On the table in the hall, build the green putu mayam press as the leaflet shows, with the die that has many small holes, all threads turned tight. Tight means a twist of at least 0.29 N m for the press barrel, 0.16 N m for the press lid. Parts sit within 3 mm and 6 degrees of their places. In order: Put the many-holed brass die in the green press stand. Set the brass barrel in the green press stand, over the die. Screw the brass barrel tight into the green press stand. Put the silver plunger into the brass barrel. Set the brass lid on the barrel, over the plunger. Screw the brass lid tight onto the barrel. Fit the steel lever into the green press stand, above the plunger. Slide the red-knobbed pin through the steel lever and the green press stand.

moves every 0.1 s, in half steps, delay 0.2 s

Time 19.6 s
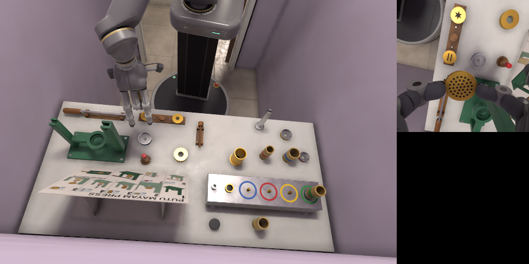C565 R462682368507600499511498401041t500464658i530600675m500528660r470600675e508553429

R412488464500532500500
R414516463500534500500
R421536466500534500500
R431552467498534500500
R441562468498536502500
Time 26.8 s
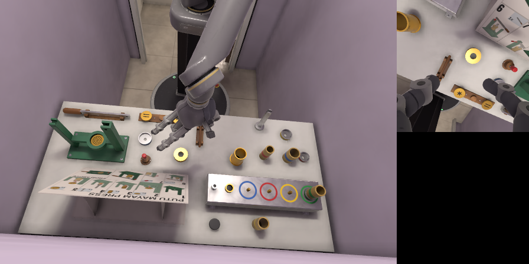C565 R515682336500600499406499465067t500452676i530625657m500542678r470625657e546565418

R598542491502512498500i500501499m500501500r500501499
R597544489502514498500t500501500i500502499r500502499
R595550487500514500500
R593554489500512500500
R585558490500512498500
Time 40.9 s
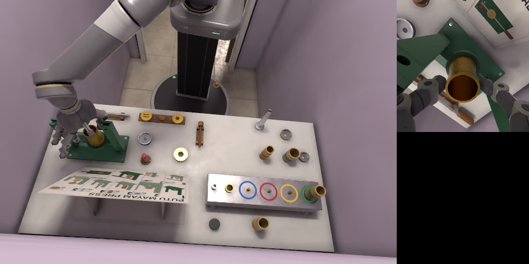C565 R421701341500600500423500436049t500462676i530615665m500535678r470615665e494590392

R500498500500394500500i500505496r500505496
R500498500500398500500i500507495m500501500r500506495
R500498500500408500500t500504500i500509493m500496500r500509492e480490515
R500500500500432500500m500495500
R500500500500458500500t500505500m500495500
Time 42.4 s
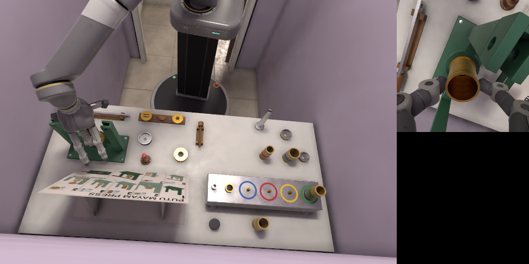C565 R420701341500600500524500403045t500465675i530611668m500533678r470610669e485585399

R500498500500606500500i500492505r500499500
R500498500500604500500t500512497i500493504m500480494r500499500e535522475
R502498500500594500500t500509498i500497501m500485496
R502498500502568502500t500503499i500502499m500495499r500500501
R500498500500538500500t500499500i500505497m500501500
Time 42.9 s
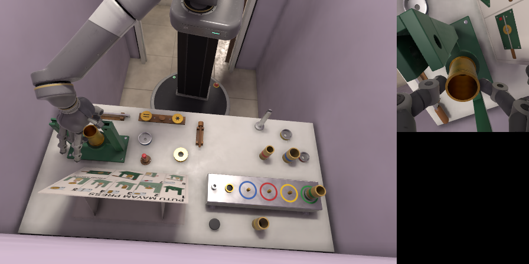C565 R420701341501600500442500418045t500464675i530601674m500533678r470604672e491589394

R500498500500506500500t500498500i500504498m500502500
R500498500500476500500t500497500m500503500
R500500500500442500500t500497500m500503500
R500500502500414500500
R500500502500400500500i500508495m500502500r500508495
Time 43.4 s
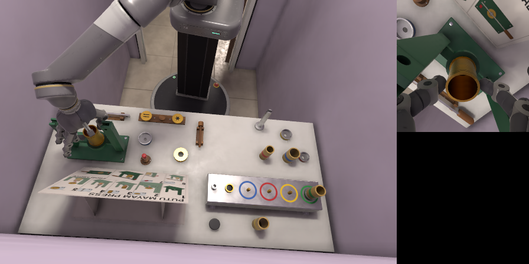C565 R420701341500600500427500431051t500462675i530604672m500536678r470604673e492589393

R500500500500396500500i500514491m500502500
R500500500500398500500t500499500i500514490r500515489e474488516
R498500500500406500500t500504500i500514489m500496500r500516487
R500500500500432500500m500495500
R500500500500460500500
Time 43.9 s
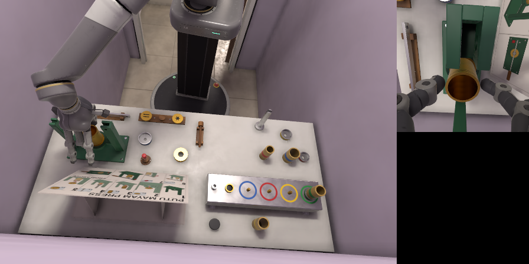C565 R420701341500600500504500400055t500460675i530616665m500538678r470612668e486585398

R500498500500494500500m500496499r500502498
R500500500500526500500t500511498i500498502m500483496r500496503
R502500500500558500500t500520495i500494505m500469490r500493506
R500500500500584500500t500523493i500491508m500466487r500492506
R500500502500600500500t500519494i500491507m500471490r500492506
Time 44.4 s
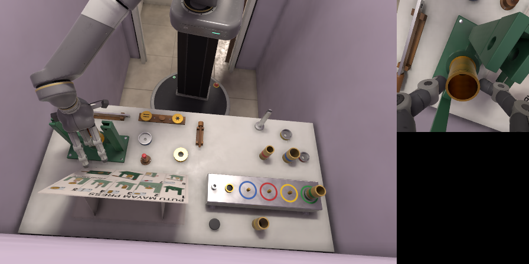C565 R420701341500600500530500404046t500464675i530624658m500533678r470623658e484584400

R500500500500606500500t500517495i500492506m500474492r500492506e533520475
R500498500500604500500t500514497i500492506m500478494r500492505
R502498500500594500500t500510498i500495503m500485496r500495503
R500498500500568500500t500504499i500501499m500494499r500501499
R500500500500538500500t500499500i500504497m500501500r500506496
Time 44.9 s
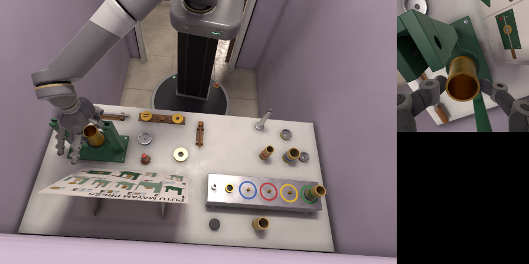C565 R420701341500600500442500418044t500465675i530612667m500532678r470611667e491588394

R500500500500506500500t500498500m500502500
R500500500500476500500t500497500m500503500
R500500500500442500500t500497500i500505496m500503500
R500500502500414500500t500497500e480486515
R500498502500400500500
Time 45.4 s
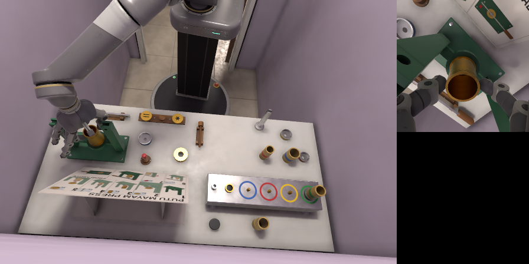C565 R420701341500600500423500436049t500462676i530612667m500535678r470614665e493590393

R500498500500396500500i500508493m500502500r500505496
R500500500500398500500i500510492r500507494
R500500500500406500500t500504500i500512490m500496500r500509493
R500500500500432500500r500507495
R500498500500460500500t500505500m500495500
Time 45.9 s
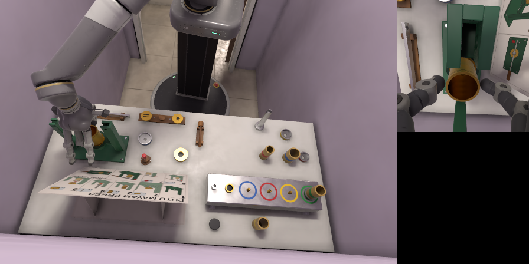C565 R421701341500600500513500401055t500460676i530616664m500538678r470619661e484584399

R500500500500494500500t500503500m500496499r500501500
R500500500500526500500t500511497i500501499m500482495r500496503
R500500500500558500500t500520494i500497503m500469489r500493506
R500500500500584500500t500521494i500493505m500468489r500491508e529514478
R500498500500600500500i500492506m500471490r500493506
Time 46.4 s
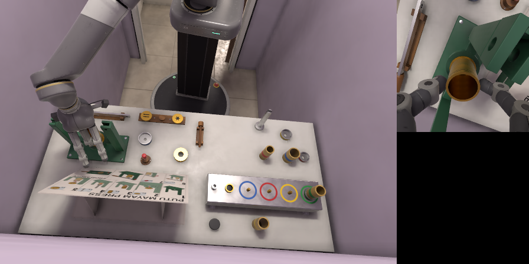C565 R421701341500600500530500405046t500464676i530621660m500533678r470623658e484584400

R500498500502606500500t500517496i500492506m500474492r500494504
R500498500500604500500t500515496i500492505m500477493r500494504
R500498500500594502500t500511498i500495503m500483496r500498501
R500498500500568500500t500504499i500501499m500494499r500505497
R500498500500540500500t500499500i500506496m500501500r500508495
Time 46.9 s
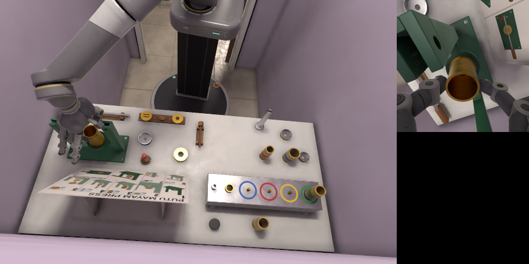C565 R420701341500600500435500424044t500465675i530609669m500532677r470606671e493589393

R500498500500506500500t500498500m500502500
R500500500500474500500t500497500m500503500
R500500502500442500500t500497500m500503500e487490508
R500500502500416500500
R500500500500400500500i500502499r500502499
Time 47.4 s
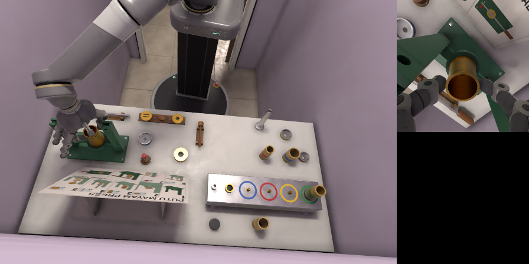C565 R421701341500600500424500436049t500462676i530613666m500535678r470612667e493590393

R498500500500394500500t500499500i500506495m500502500r500507495
R500500500500398500500t500499500i500508494r500508493
R500498500500406500500t500504500i500508493m500496500r500510492
R500498502500432500500e485494510
R500498500500460500500
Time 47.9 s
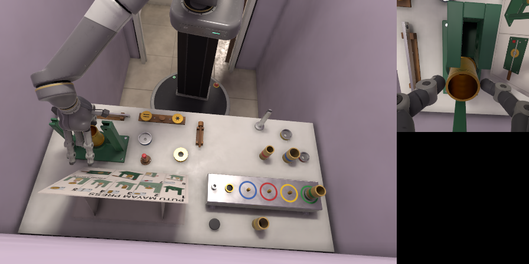C565 R420701341500600500504500400054t500460676i530616664m500538678r470618663e486585398

R502500500500480500500m500496500r500501499
R500500500t500511497i500499500m500483495r500496504
Rt500520494i500496503m500470489r500493506
Rt500523493i500493506m500466487r500493506
R500500500500504500500t500521494i500494505m500469490r500492506
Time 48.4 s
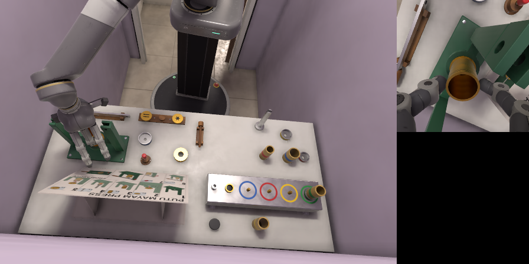C565 R421701341500600500541500409046t500464675i530620661m500533678r470623659e483584400

R500498500500514500500t500519495i500495503m500471491r500492506
R500498500500530500500t500518495i500495503m500472491r500492506
R500500500500558500500t500517496i500497502m500474492r500492505
R500500500500584500500t500516496m500475493r500492505
R500500500500600500500m500476493r500494504
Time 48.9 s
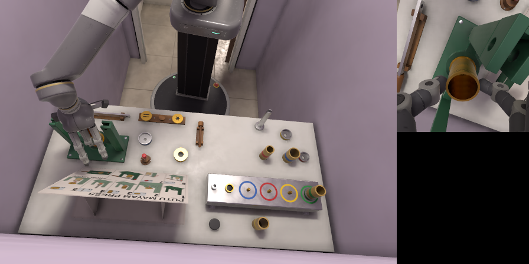C565 R421701341500600500530500404044t500465675i530607671m500533677r470612667e484584400

R500500500502606500500t500515496i500503498m500477493r500493504
R500500500502604500500m500478494r500495503e533522475
R500498500500594500500t500511498i500502499m500483496r500499501
R500498500500568502500t500504499i500501500m500494499r500503499
R500500500500538500500t500499500m500501500r500503498
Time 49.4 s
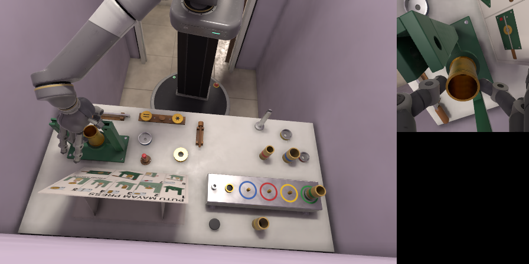C565 R421701341500600500442501418045t500465675i530605672m500533677r470601674e491589394

R500500500500506500500t500498500m500502500
R500500500500476500500t500497500m500503500r500503498
R500500500500442500500t500497500m500503500r500504497
R498500502500414500500i500502499
R500498502500400500500t500498500i500509494m500502500r500513491e474484518
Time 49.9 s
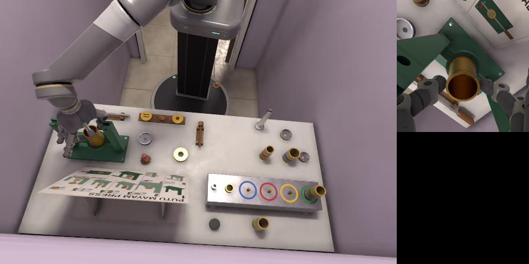C565 R421701341500600500423500436050t500462676i530605672m500535678r470600675e493590393

R500498500500396500500i500512492r500513491
R502500500500398500500i500508494m500501500r500521485
R500500500500406500500t500504500i500513489m500496500r500518486
R500500500500432500500t500507500m500493500
R500498498500460500500t500506499i500509492m500491498r500506494
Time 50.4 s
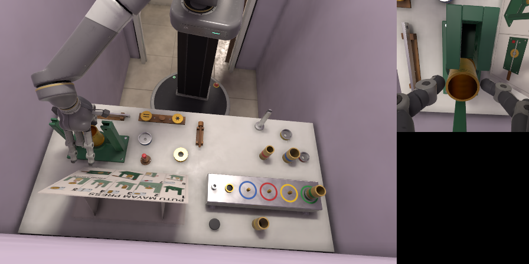C565 R421701341500600500504500400055t500460675i530614666m500538678r470610669e486585398

R500498500500488500500t500502500i500507494m500498500r500503497
R500500500500514500500t500507498i500504497m500488497r500499500
R500500500500538500500t500517495i500500499m500475492r500493505
R500500500500554500500t500525492i500494505m500463486
R500500500500560500500i500492506r500492506e522510483
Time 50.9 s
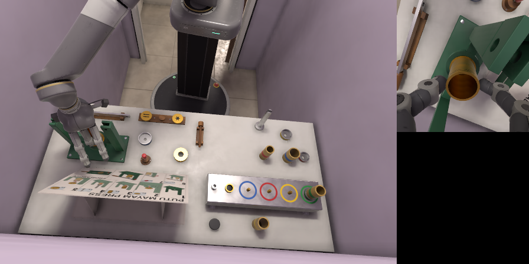C565 R421701341500600500530500405046t500464675i530622659m500533678r470623658e484584400

R500498500500558500500t500525492i500492506m500464486r500492506
R500498500500544500500i500492506r500492505
R500498500500528500500i500492505r500492505
R500498500500516500500i500492505r500492505
Ri500492505r500493504
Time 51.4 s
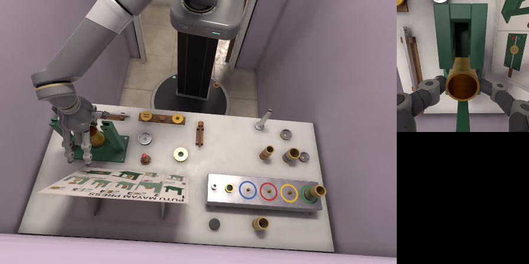C565 R420701341500600500483500401043t500465675i530612667m500532677r470610667e488586397

Ri500492505r500494504
Ri500493504r500494504
Ri500496502r500494503
Rr500493504
Ri500498500
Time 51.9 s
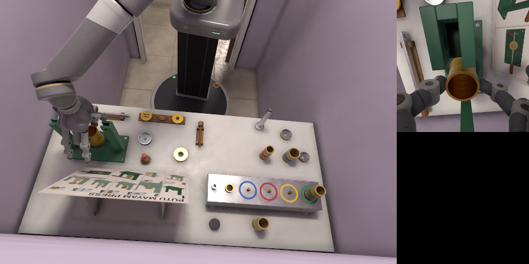C565 R420701341500600500480500402043t500465675i530601674m500532677r470602673e488586397

hold
Ri500497501
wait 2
Rt500513497m500481495
R500496500500502500500t500501500i500501499m500499500
Rt500498500m500501500
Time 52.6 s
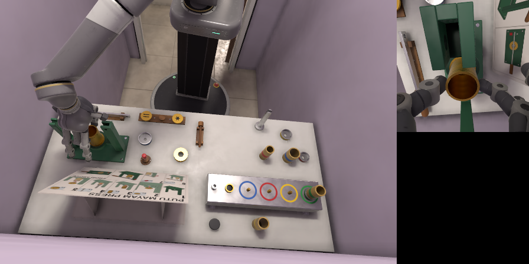C565 R420701341500600500480500402044t500465675i530596676m500532677r470595677e488586397

R500498500500506500500t500497500m500502500
R500500500500508500500t500497500i500501500m500503500
R502500502502508500500
R500500502502506500500t500498500
R500500500500506500500t500504500i500527482m500496500r500530480
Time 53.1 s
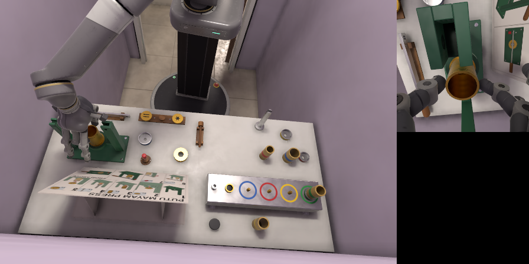C565 R420701341500600500477500403051t500461675i530597675m500535678r470595677e488586397

R500500500500506500500t500509500
R500500500500506500500
R500500500500504500500t500502500m500494499r500508493
Rt500511497i500497502m500479494r500497503
Rt500520494i500492506m500466488r500492506
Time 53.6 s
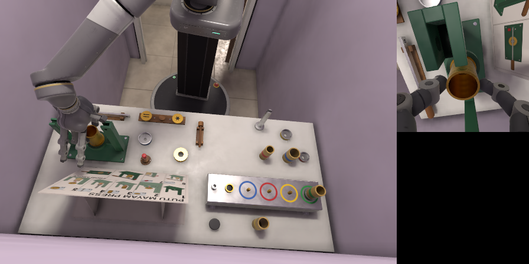C565 R420701341500600500472500404047t500464676i530623658m500535678r470623658e489587396

R500500500500498500500t500524492m500462485
R502500500500486500500t500526491i500492506m500462485r500492506
R502500500500472500500i500492505r500492505
R500500500500458500500t500525492i500492505r500492505
R498500500500446500500i500492505r500492505
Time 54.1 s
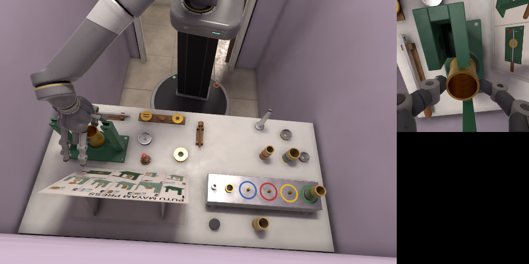C565 R421701341500600500479500402044t500465675i530615665m500532677r470615665e488586396

R500500500500448500500i500493504r500492505
R498498500500460500500i500494504r500492504
R500498500500484500500i500494504r500492504
R500500500500510500500i500495503r500493504
R500500500500532500500i500493504
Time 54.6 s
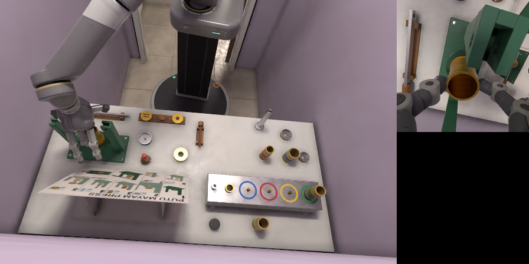C565 R421701341500600500516500401043t500465675i530603672m500532678r470601673e485584399

R500500500500542500500i500493503r500496503e516508488
R500500500500538500500
R502500500500528500500
R502500500500516500500
R500500500500508500500
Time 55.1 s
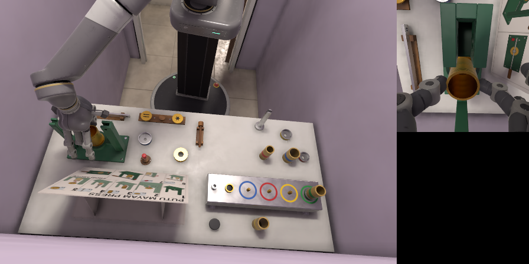C565 R420701341500600500489500401043t500465675i530595676m500532677r470596676e487586397

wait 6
Rt500513497m500480495
R500500500500502500500t500500499m500499500
Rt500498500m500501500
R500502500500506500500t500497500m500502500
R500502500500510500500t500497500m500503500
R500500500500510500500t500496500i500502499m500504500r500502499
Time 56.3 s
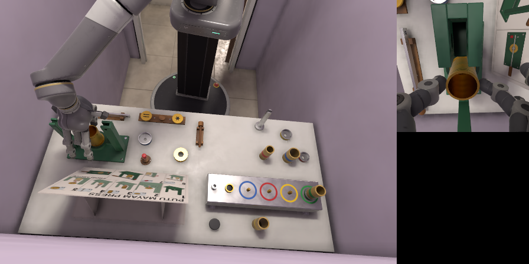C565 R420701341500600500485500401048t500463675i530594676m500534678r470595677e487586397

R500500500500510500500
R500500500500512500500t500504500i500530481m500496500r500530480
R500500500500512500500t500510500m500494500
R500498500500510500500t500501500m500497499r500522484
R500500502500506500500t500509498i500504497m500486496r500504497
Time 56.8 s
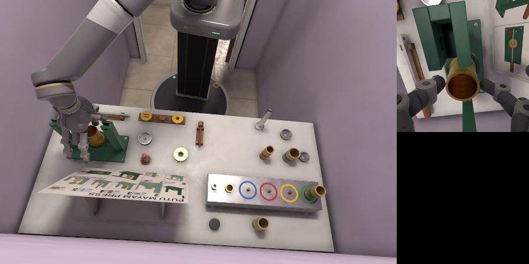C565 R420701341500600500475500403051t500461675i530610668m500536678r470610668e488586396

R500500500t500517495i500494505m500471490r500496503
Rt500524492m500463486r500492506
R500498500500498500500t500523493i500492506r500492506
R502498500500486500500t500525492i500492506m500463486r500492506
R502498500500472500500i500492505r500492505
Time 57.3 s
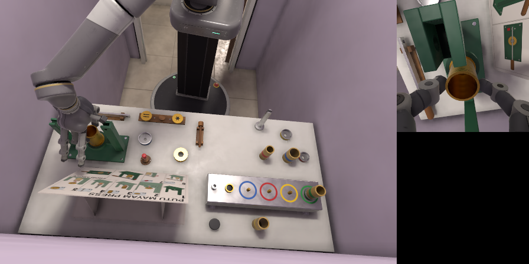C565 R420701341500600500472500404044t500465675i530617663m500532677r470617663e488587396

R500498502500456500500i500492505r500492505
R498498502500446502500i500492505r500492505
R500498500500450500500i500492505r500492505
R500498500500460500500i500492505r500492505
R500500500500484500500i500492504r500492504
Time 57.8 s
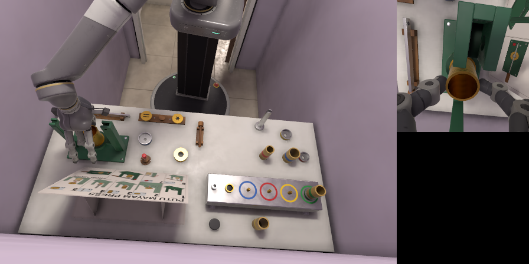C565 R421701341500600500505500400043t500465675i530606671m500532677r470606671e486585398

R500500500502510500500
R500498500502532500500
R500498500500544500500i500497501r500497501
R500500502500538500500e517508490
R500500502500528500500
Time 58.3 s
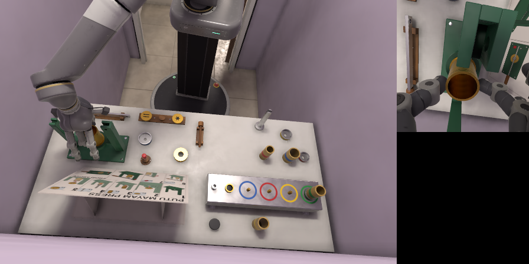C565 R420701341500600500501500400043t500465675i530597675m500532677r470597675e485585398

R500498500500516500500
hold
hold
hold
hold
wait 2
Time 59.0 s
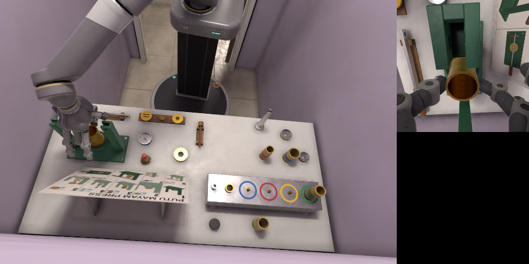C565 R420701341500600500484500401043t500465675i530595676m500532677r470595676e488586397

hold
R500498502502516500500
R500498502502534500500
R500498502500548500500
R500498502500552500500
R502498500500546500500
R500498500500538500500
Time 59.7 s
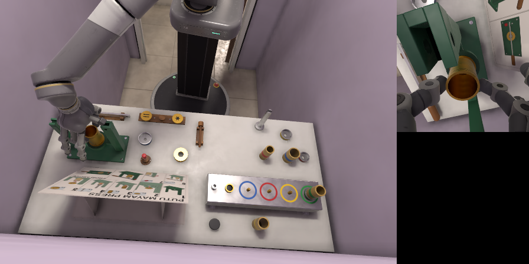C565 R420701341500600500458500409043t500465675i530595676m500532677r470595676e489587396

R500498500500524500500
hold
hold
Rt500518495m500472491
R504496497t500506499m500490498
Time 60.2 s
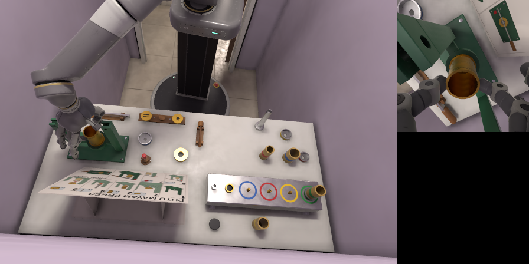C565 R420701342500600500440500420043t500465675i530595676m500532677r470595676e491588394

Rt500499500m500501500
R506494497t500498500m500502500
R506480497t500497500m500503500
R502464500t500496500m500503500
R500460502t500493500i500514493m500507500r500514493
R498466500t500495500i500517491m500506500r500520489
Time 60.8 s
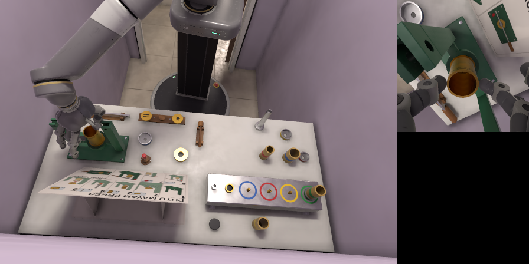C565 R421698341500600500439500420050t500462675i530595676m500535678r470595676e492587395

R498482500i500517490r500522486
R500496500i500516489r500516489
R500500500i500514490r500511491
Ri500510492r500507494
R500496502t500504500i500506495m500496500r500504496
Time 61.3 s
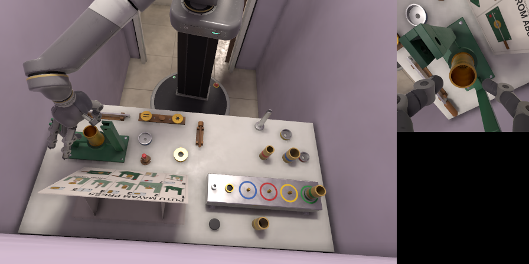C565 R421692341500600500439500421061t500457675i530616664m500541678r470619661e493584397

R509474507t500511500m500488500
R520448513t500505500i500499500m500491499r500500501e526468515
R542432525t500502500i500499500m500498500r500501500
R563430532t500504500i500500499m500496500
R578436536502498500500
